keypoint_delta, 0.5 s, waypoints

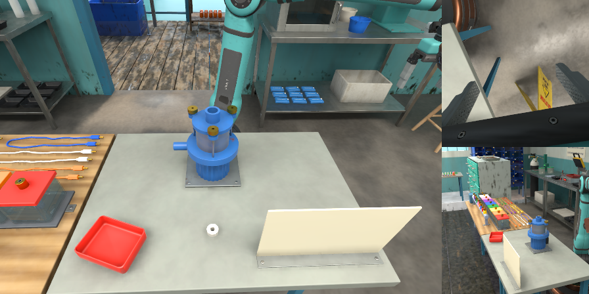R 592 319 651, 0 100 0, 100 0 4, 110. Camera 582, 1 66 75, 100 -2 0

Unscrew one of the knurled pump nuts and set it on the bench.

R473499491500499519499500484
